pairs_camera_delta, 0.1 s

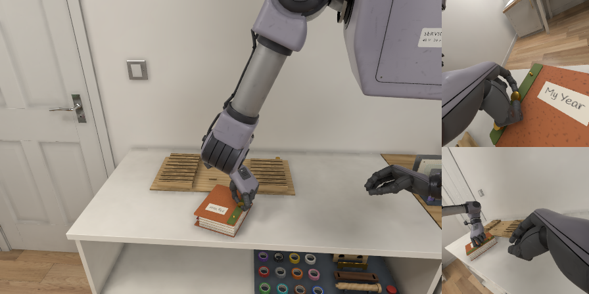R 427 118 834, -84 46 28, -9 -62 78, 4, tips 15 37 125, 21 57 125, 5 57 125, -12 57 122, -30 58 110. L 70 201 994, 3 89 46, -60 -36 72, 9, tips 15 -28 109, 22 -59 111, 5 -45 62, -12 -43 56, -28 -40 51. Base. Camera 690, -2 -89 -46

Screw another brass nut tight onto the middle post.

R: position x=+0 y=+0 z=+0 thumb thumb_x=+0 thumb_y=+0 thumb_z=+0 index index_x=+0 index_y=+0 index_z=+0 middle middle_x=+0 middle_y=-1 middle_z=+0 ring ring_x=+0 ring_y=+0 ring_z=+0 little little_x=+0 little_y=+0 little_z=+0 | L: position x=+0 y=-3 z=-1 rotation rx=-0.1 ry=-3.2 rz=-1.6 grip=-1 thumb thumb_x=+0 thumb_y=-1 thumb_z=+0 index index_x=+0 index_y=+0 index_z=-1 middle middle_x=+0 middle_y=+0 middle_z=+1 ring ring_x=+0 ring_y=+0 ring_z=+0 little little_x=+0 little_y=+0 little_z=+0 | base forward=+0 left=+0 turn_left=+0.0
